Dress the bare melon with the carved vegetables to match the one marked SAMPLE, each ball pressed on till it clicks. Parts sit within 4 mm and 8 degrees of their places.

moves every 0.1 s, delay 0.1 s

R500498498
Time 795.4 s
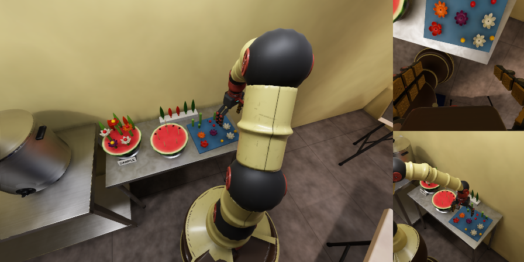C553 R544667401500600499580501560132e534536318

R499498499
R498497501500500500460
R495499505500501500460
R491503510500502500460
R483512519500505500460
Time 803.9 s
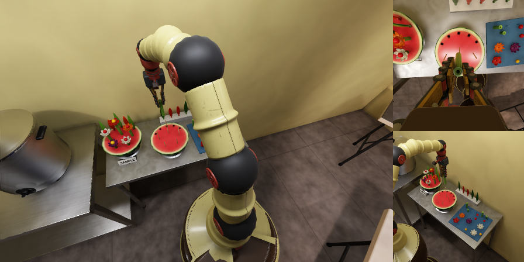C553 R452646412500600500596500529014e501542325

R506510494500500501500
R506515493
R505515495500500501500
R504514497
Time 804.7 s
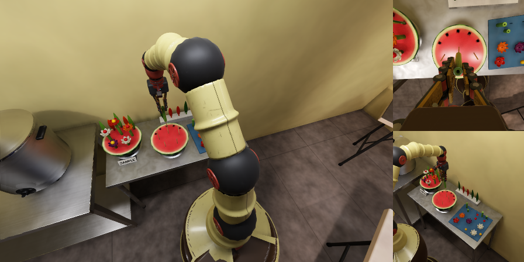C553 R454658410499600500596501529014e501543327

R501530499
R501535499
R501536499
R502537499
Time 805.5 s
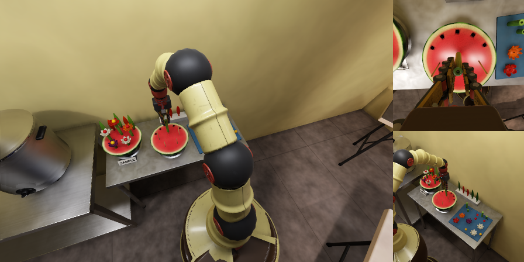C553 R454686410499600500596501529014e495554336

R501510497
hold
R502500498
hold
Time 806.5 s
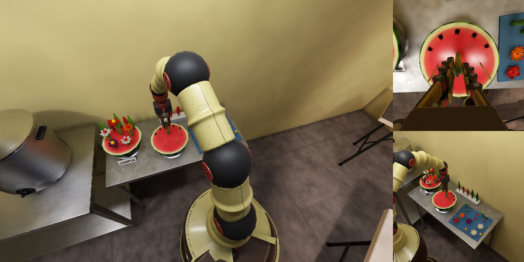C553 R454690409499600500596501529021e495555337

R501497500
hold
hold
hold
R501497499
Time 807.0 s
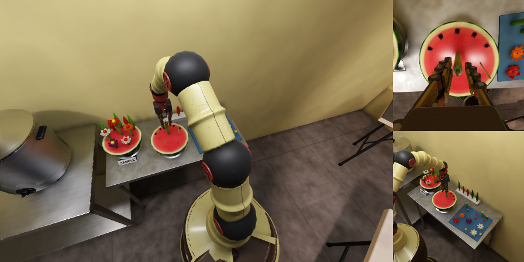C553 R454690410499600500596501529027e495555337

R501493499
R501485499
R501476500
R501467500
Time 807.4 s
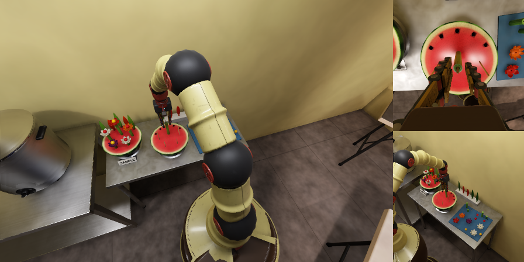C553 R454683410499600500596501529026e496553335

R503463501500500500503
R512471509
R522484518
R532501527
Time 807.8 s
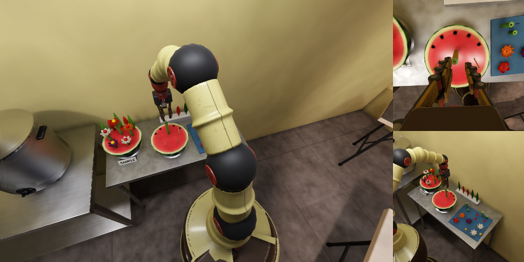C553 R458673414499600501596501529028e500549334

R538511533
R540519533
R539522531500500499500
R537526528
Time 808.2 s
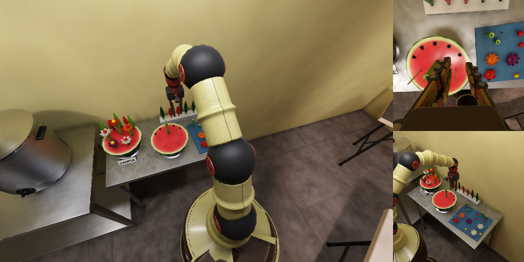C553 R474680427499600499596501529030e505555343

R534529527
R531533526
R529537524
R524541519
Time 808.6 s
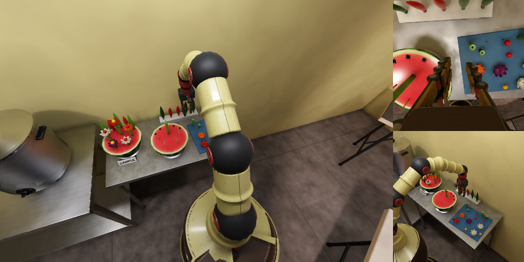C553 R489697440499600499596501529030e509566355

R519542514502500499500
R510534507
R504522502
R500510499
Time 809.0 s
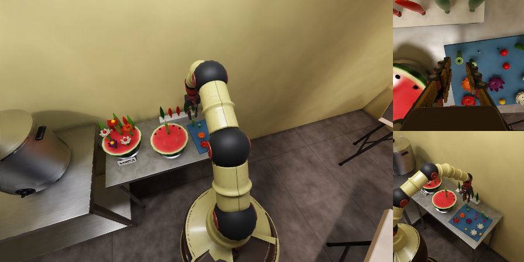C553 R493710443500600500596500529030e511576361

R500504498
hold
hold
hold
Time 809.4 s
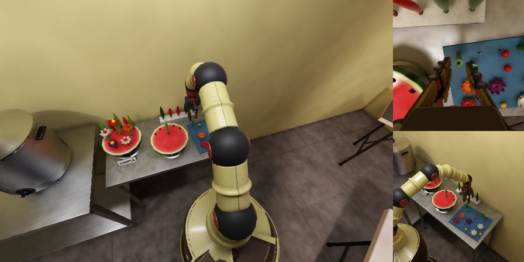C553 R493711444500600500596500529030e511577362

hold
hold
R498497498
hold
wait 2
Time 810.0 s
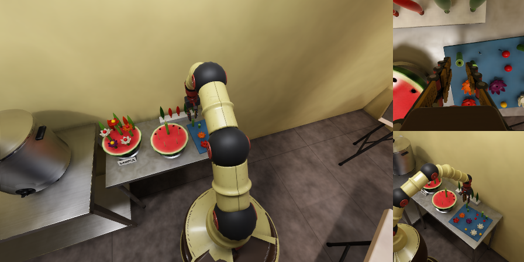C553 R493711443500600500596500529030e511577362

R501506500
R501513500
R501518499
R500518500
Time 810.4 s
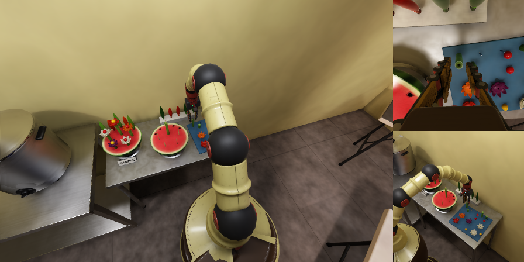C553 R493716444500600500596500529029e510580364

R500515499
R500510498
R500504498
hold
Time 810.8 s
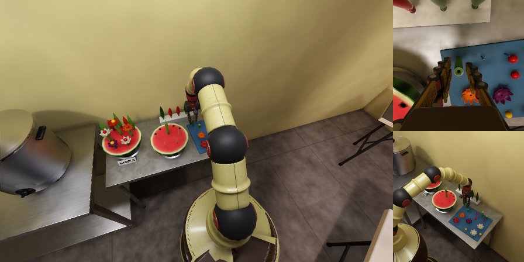C553 R493722444500600500596500529030e510583366

hold
R500498499500500500470
hold
hold
R499498498
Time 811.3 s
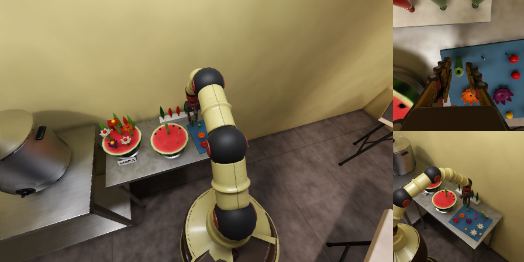C553 R493722444500600500596500529030e510584366

hold
hold
hold
hold
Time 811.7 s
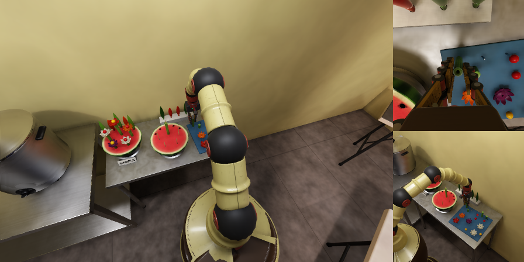C553 R493722444500600500596500529016e510584366

hold
hold
hold
hold
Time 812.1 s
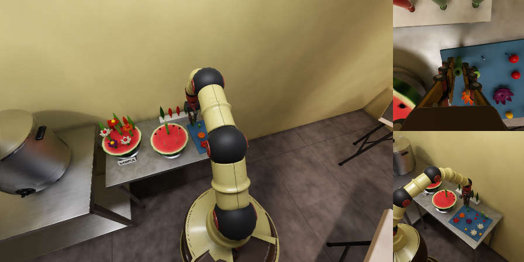C553 R493722444500600500596500529014e510584366

R500496499
R500493499
R500484499
R500475498
R498461497
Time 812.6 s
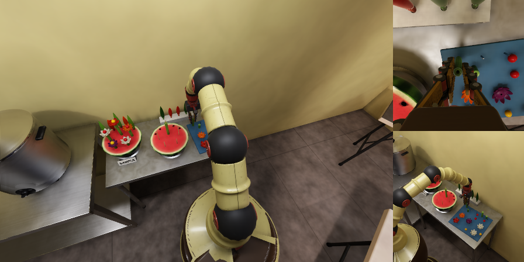C553 R493718444500600500596500529014e510580364

R496450495
R492445492
R487446489
R482449486
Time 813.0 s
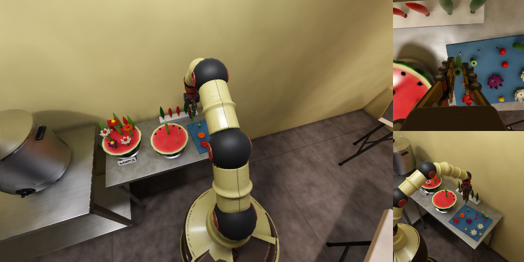C553 R491698442500600501596500529014e510567355

R479452482
R475456479
R472458476
R468462473
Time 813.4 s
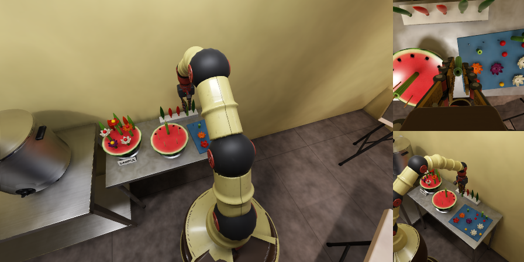C553 R480677433500600501596500529014e507556345

R466465472
R464470470
R462474469
R461480467
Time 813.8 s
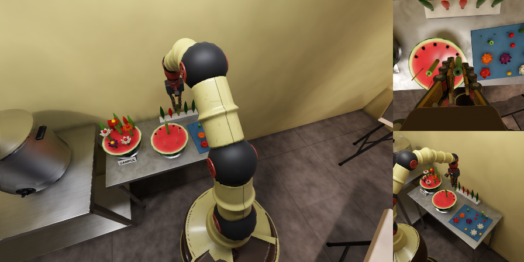C553 R467666423500600501596499529014e503548334

R460484466
R459491465
R460499466
R465511470
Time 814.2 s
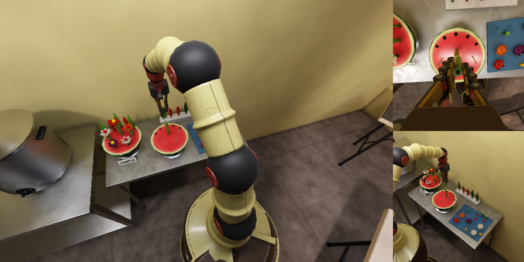C553 R450661409501600501596499529014e497545326

R472520476
R484522485
R494517494
R500510498
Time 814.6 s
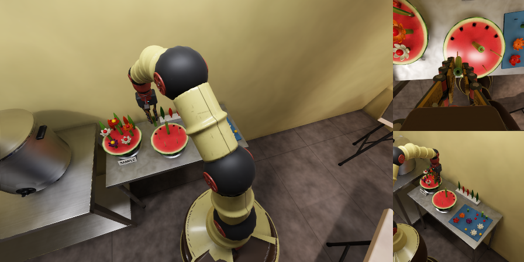C553 R439669401501600500596499529014e493547326

R502504499
hold
hold
hold
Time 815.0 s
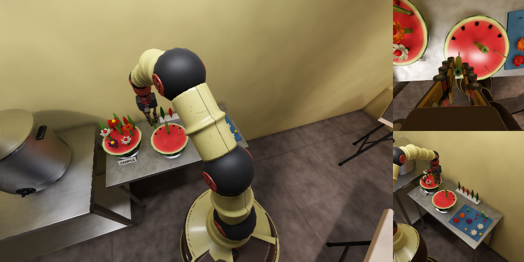C553 R439671400500600500596500529014e492548326

hold
R502499501
R503499501
hold
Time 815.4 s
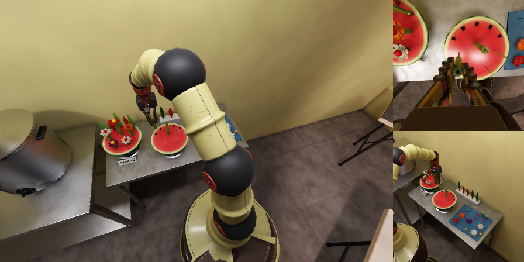C553 R439671401500600500596500529014e492548327

hold
hold
R503501495500500501500
R505505492500500502500
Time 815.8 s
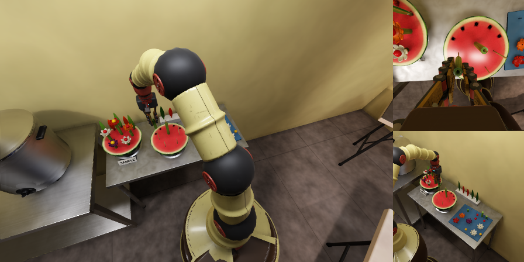C553 R440672400500600500596500529014e493548326

R505507493
R503508497
R502510499
R501513500
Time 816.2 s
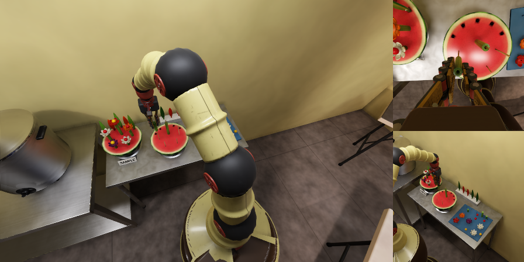C553 R440676399499600500596501529014e492548327

R501519500
R501526499
R502532499
R502534499
